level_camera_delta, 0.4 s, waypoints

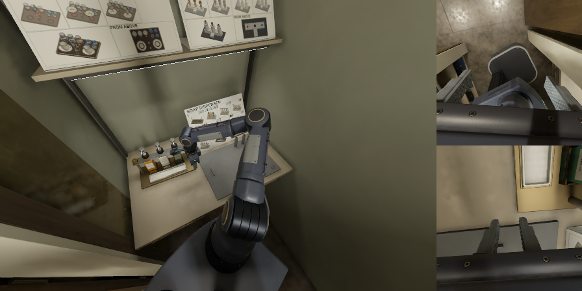R -137 692 470, 1 100 -1, -41 1 91, 29. L -411 388 -215, 0 100 0, -19 0 98, 110. Base. Head -45 48. Camera 778, 0 75 66, 100 0 0

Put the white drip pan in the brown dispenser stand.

R554472485501500500531 L500500500500501500500 B500500499
